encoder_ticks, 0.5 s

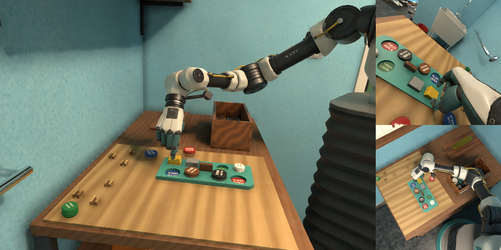R joints 10 53 87 76 -69 -43, 451 -469 58, 0 -1 -100, 80 60 -1, 19, tips 14 23 124, 15 71 125, 6 43 73, -10 40 63, -21 38 57. Torso joints 385. Base. Camera 952 58 395, -69 -65 -32, -70 71 5
2159,2647,3037,2910,1265,1562,19,14,23,124,15,71,125,6,43,73,-10,40,63,-21,38,57,385,0,0,2048

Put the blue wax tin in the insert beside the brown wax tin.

2155,2660,3051,2920,1264,1574,18,15,23,124,15,70,125,6,43,74,-10,40,65,-21,39,58,385,0,0,2048
